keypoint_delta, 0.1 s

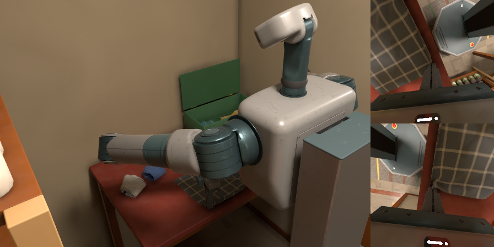R 228 962 1122, 0 100 0, -59 0 81, 2. L 29 962 984, 0 100 0, 31 0 -95, 2. Base. Camera 980, -4 50 86, 100 7 0

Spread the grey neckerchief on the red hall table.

R499500500504500497499500505 L499501500502499494499499503 B500500500
